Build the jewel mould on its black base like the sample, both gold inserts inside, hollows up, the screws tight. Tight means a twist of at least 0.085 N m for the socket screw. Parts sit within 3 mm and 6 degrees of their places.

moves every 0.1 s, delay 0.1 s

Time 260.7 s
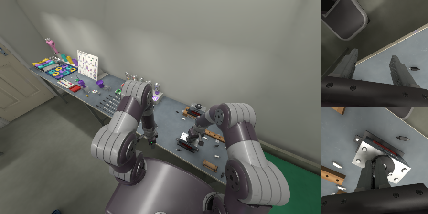C549 R558687334500600500400500504008e557569300 L484687328500600500471500596070e480560317

R500499499500560499500
R500499499501560500500
R500499499501560500500
R501499499500560500500
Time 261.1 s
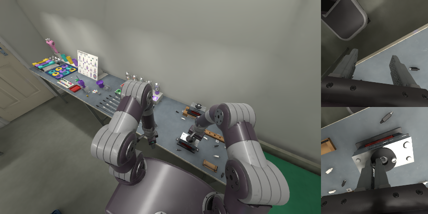C549 R558687334500600500438500578008e557569300 L484687328500600500471500596070e481560317

R501499499500560499500
R500499499500559499500
R500499499500560499500
R500499499500560500500
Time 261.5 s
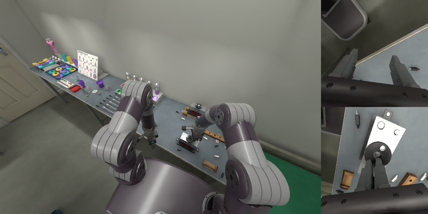C549 R558687334500600500519500598008e557569300 L484687328500600500471500596070e481560317

R500499499500560499500
R500499499500560499500
R500499499501555499500
R500499499501535500500
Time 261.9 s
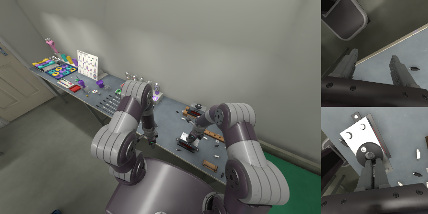C549 R558687334500600499587500550008e557569300 L484687328500600500471500596070e480560317

R500499499500514500500
hold
hold
R500499499500496500510
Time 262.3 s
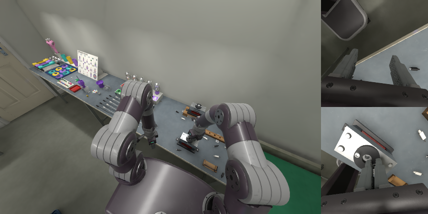C549 R558687334500600500595500530008e557569300 L484687328500600500471500596070e480560317

R500499499500476500500
R500499499500454500500
R500500499500442501500
R500500498500440501500
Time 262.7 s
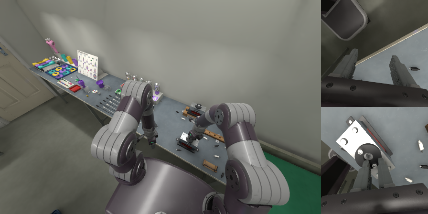C549 R558687334500600500574500567018e557569300 L484687328500600500471500596070e480560317

R500499498500441501500
R500499499500441501500
R500499499500440501500
R500499499500440500500
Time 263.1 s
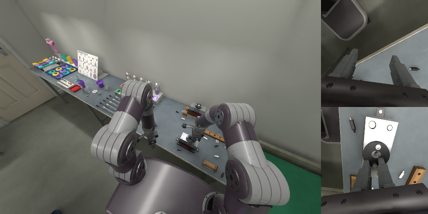C549 R558687334500600500508500600018e557569300 L484687328500600500471500596070e480560317

R500499499501440500500
R500499499500441501500
R501499499500441501500
R501500499500440500500
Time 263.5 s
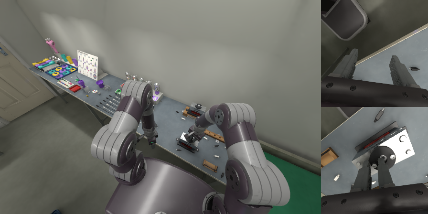C549 R558687334500600500423500563018e558569300 L484687328500600500471500596070e481560317

R500500499500440500500
R499499499500440500500
R500499499500440501500
R500499499500440501500
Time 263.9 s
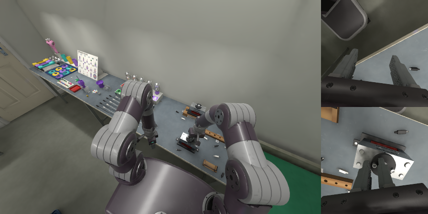C549 R558687334500600500402500482018e557569300 L484687328500600500471500596070e480560317

R500499499500440500500
R500499499500440500500
R500499499500441500500
R500499499500440500500
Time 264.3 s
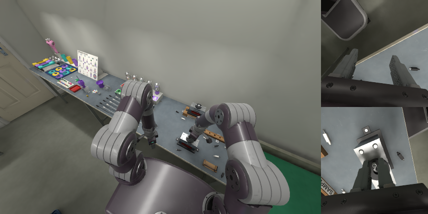C549 R558687334500600500450500414018e557569300 L484687328500600500471500596070e480560317

R500499499500440501500
R500500499500440501500
R501500499500440501500
R500499499500440500500
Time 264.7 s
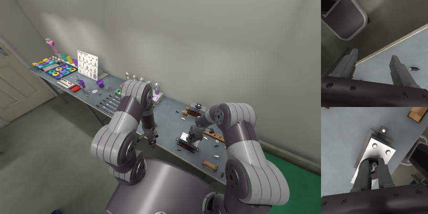C549 R558687334500600500533500405018e557569300 L484687328500600500471500596070e480560317

R500499499501440500500
R500499499501444501500
R500499498500464501500
R500499499500486500500
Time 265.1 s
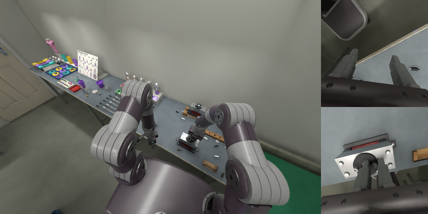C549 R558687334500600500591500459018e558569300 L484687328500600500471500596070e481560317

hold
hold
R500499499500525500481
R500499499500548500500
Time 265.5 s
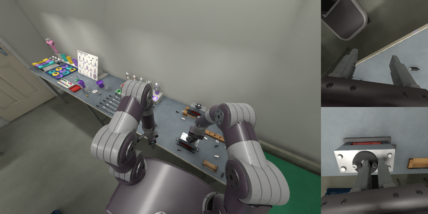C549 R558687334500600500592500461018e557569300 L484687328500600500471500596070e480560317

R501499500500559499500
R501499500500560499500
R500499499500560499500
R500499499500560500500
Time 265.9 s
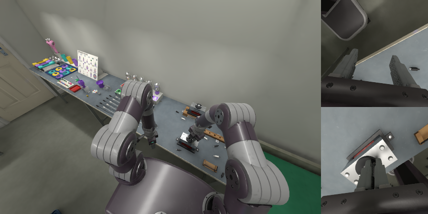C549 R558687334500600500532500405009e557569300 L484687328500600500471500596070e481560317

R500499499500560500500
R500499499500560499500
R500499499500560499500
R500499499500559499500
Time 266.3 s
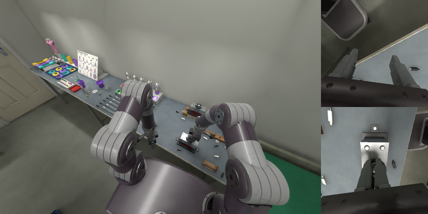C549 R558687334500600500449500414008e557569300 L484687328500600500471500596070e480560317

R500499499500560500500
R500499499500560500500
R500499499501560500500
R500499499500560499500
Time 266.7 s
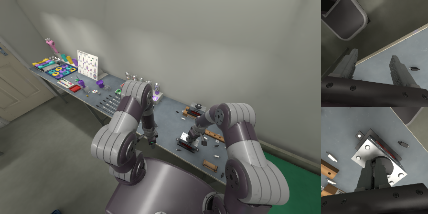C549 R558687334500600500401500483008e557569300 L484687328500600500471500596070e480560317

R500499499500560499500
R500499499500560500500
R500499499501560500500
R500499499500560499500
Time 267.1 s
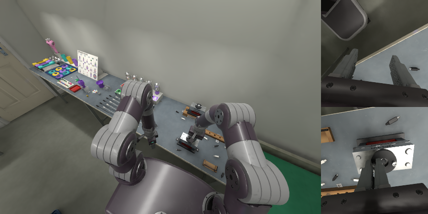C549 R558687334500600500417500555008e557569300 L484687328500600500471500596070e480560317

R500499499500560499500
R500499499500559500500
R500499499501560500500
R500499499501560499500
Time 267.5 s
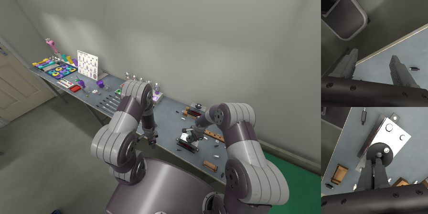C549 R558687334500600499498501600008e558569300 L484687328500600500471500596070e480560317

R500499499500560499500
R500499499500560500500
R500500499500560500500
R500500499500556499500
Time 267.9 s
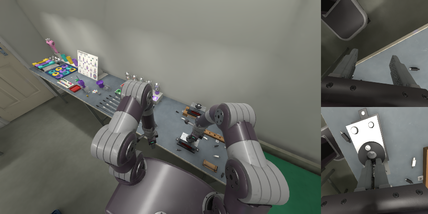C549 R558687334500600500575500566008e558569300 L484687328500600500471500596070e480560317

R500500499500536499500
hold
hold
hold
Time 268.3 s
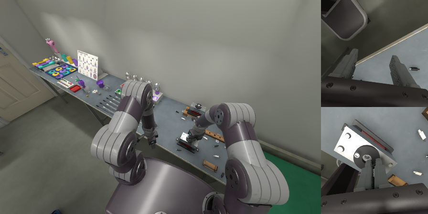C549 R558688334500600500596500529008e557569300 L484687328500600500471500596070e481560317

R500499499500500500510
hold
hold
hold
R500500499501487500500
